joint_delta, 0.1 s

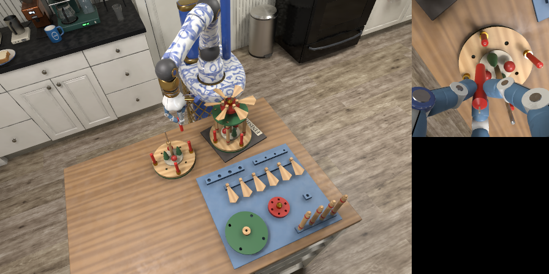R joints 8 26 -41 86 18 75 4, 438 -289 242, 1 1 -100, 58 -82 0, 8, tips 0 -13 146, 10 6 146, -10 6 146. Torso joints 572. Base. Camera 1164 -388 1033, -59 17 -79, 37 92 -8

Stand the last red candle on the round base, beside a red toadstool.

R543505481536509467497492t500509496i488494493m512494493 B500500500
